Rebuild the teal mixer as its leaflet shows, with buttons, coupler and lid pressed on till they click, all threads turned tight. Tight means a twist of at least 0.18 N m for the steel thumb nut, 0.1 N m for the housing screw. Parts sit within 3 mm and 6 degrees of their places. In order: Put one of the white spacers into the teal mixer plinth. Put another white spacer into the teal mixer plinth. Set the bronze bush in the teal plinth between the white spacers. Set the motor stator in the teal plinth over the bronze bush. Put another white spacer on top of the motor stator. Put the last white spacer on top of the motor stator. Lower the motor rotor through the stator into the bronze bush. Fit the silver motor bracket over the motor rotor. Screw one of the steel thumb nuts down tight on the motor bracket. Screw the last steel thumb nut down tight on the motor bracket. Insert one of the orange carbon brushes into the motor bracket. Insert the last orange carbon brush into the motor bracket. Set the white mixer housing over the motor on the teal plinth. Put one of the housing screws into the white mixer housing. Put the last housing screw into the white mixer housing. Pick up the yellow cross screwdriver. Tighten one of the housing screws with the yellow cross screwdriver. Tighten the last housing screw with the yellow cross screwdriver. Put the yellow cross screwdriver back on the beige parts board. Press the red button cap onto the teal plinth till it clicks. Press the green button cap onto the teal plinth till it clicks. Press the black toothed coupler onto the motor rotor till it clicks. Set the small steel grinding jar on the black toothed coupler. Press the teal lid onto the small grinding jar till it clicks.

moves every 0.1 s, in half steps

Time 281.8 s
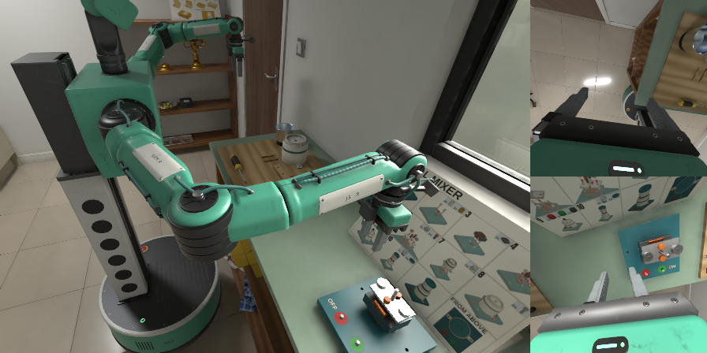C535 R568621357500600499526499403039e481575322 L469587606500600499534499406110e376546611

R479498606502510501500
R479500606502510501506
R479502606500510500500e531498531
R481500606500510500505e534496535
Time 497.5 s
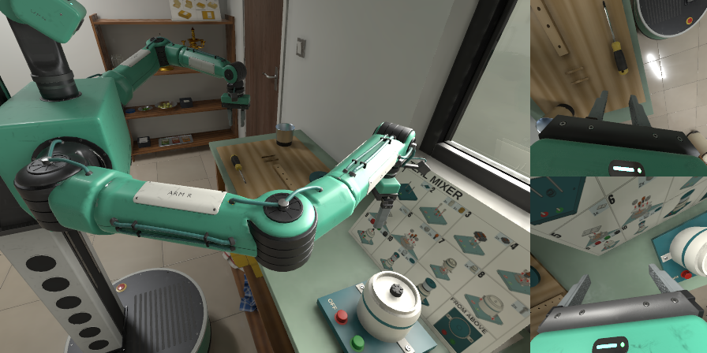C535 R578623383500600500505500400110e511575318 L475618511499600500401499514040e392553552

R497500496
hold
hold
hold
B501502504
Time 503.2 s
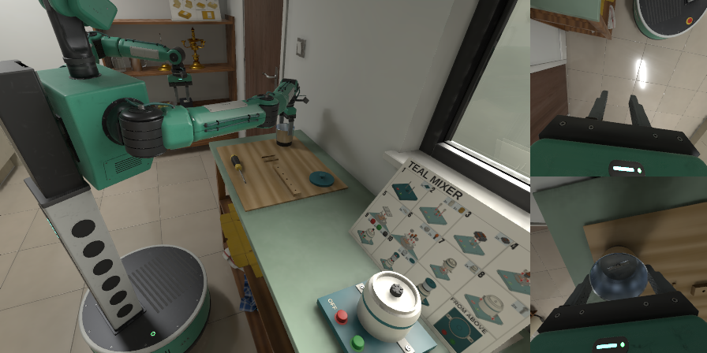C535 R532643556500600499536499407094e503584467 L400618584500600500406499465040e307553580

R500480496
R499464497
R497462496
R497468496
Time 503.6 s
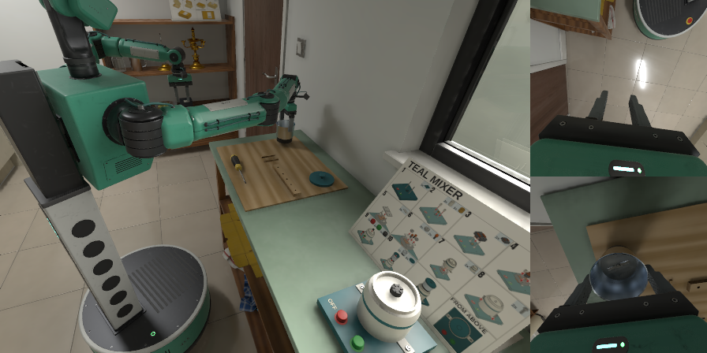C535 R532638556500600499536499407094e504582467 L400618584500600500406499465040e307553580

R500480496
hold
hold
R504488469e520492472
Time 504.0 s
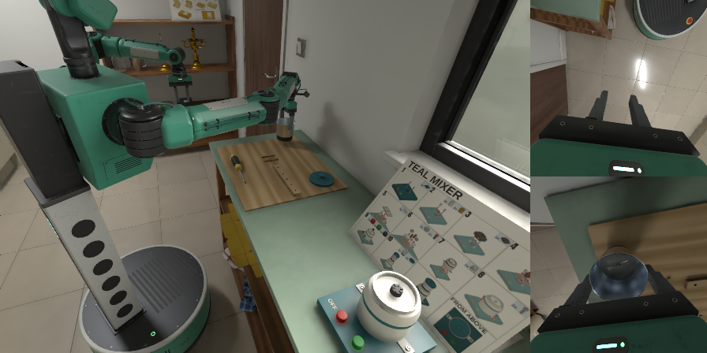C535 R532636556500600499536499407094e504581467 L400618584500600500406499465040e307553580

R511480438
R519478411
R520482396
R522482393
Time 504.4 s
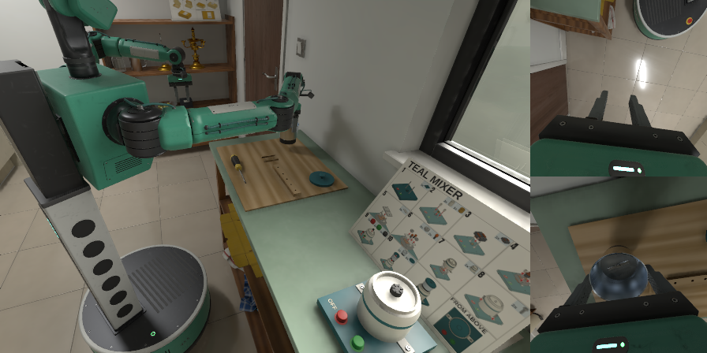C535 R536632539500600499536499407094e516579447 L400618584500600500406499465040e307553580

R520482392e541498400
R520482392e534492401
R520482392e527492402
R520482392
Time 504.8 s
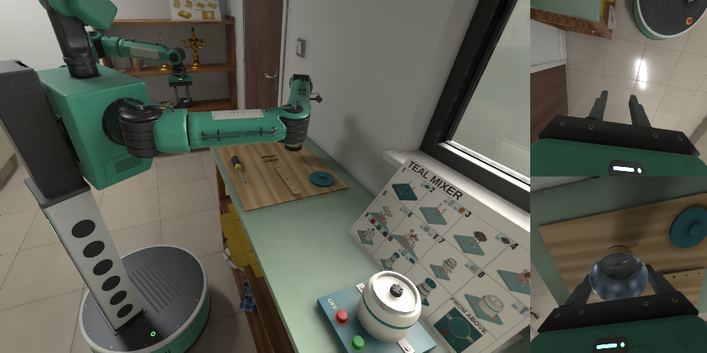C535 R540629515500600500536500407094e524578424 L400618584500600500406499465040e307553580

R520482392
R522482393
R522484393
R520482392
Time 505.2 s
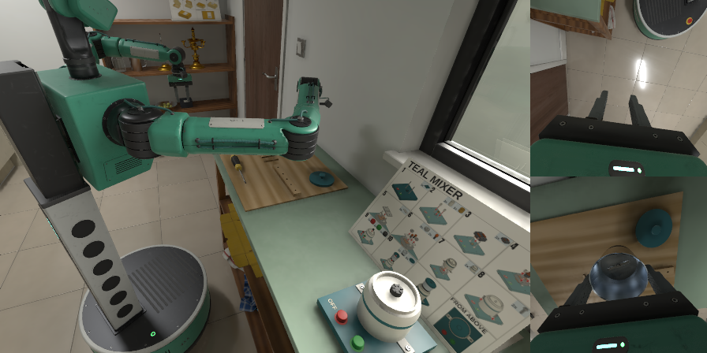C535 R545626492500600499536500407094e526578401 L400618584499600500406499465040e307554580

R520482392e493494407
R519482394e490490412
R519482394e483492413
R519482394e479496416
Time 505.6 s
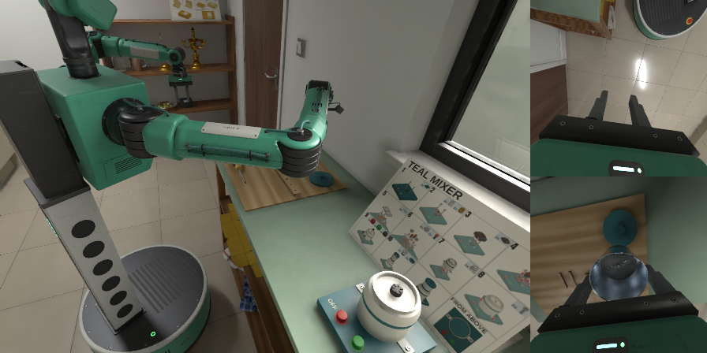C535 R549622468500600499536500407094e523576380 L400618584499600500406499465040e307553580

R521482394e476498419
R521482394e472498421
R518482395
R518482395
